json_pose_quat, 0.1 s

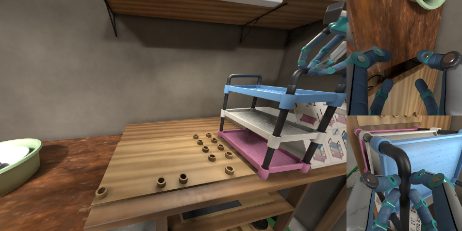R 335 -489 364, 51 -12 -85, 44 -82 38, 18, tips 0 -15 121, 17 0 123, 0 17 123, -16 0 123. L 439 331 196, 68 -7 -73, 58 65 49, 50, tips 0 32 123, 31 0 123, 0 -32 124, -32 0 123. Base. Head -21 20. Camera 163 -33 350, 88 -34 -34, -36 -93 0
{"right": {"position": [0.335, -0.489, 0.364], "rotation": [0.136, 0.923, 0.271, 0.238], "gripper": 0.018, "thumb": [0.000, -0.015, 0.121], "index": [0.017, 0.000, 0.123], "middle": [0.000, 0.017, 0.123], "ring": [-0.016, 0.000, 0.123]}, "left": {"position": [0.439, 0.331, 0.196], "rotation": [0.348, 0.397, 0.840, 0.126], "gripper": 0.050, "thumb": [0.000, 0.032, 0.123], "index": [0.031, 0.000, 0.123], "middle": [0.000, -0.032, 0.124], "ring": [-0.032, 0.000, 0.123]}, "base": [0.000, 0.000, 0.000], "head": [-0.367, 0.343]}

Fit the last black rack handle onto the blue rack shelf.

{"right": {"position": [0.334, -0.488, 0.352], "gripper": 0.004, "thumb": [0.000, 0.000, 0.112], "index": [-0.009, 0.000, 0.105], "middle": [0.000, -0.009, 0.106], "ring": [0.012, 0.000, 0.105]}, "left": {"position": [0.439, 0.331, 0.195], "thumb": [0.000, 0.031, 0.123]}, "head": [-0.365, 0.343]}
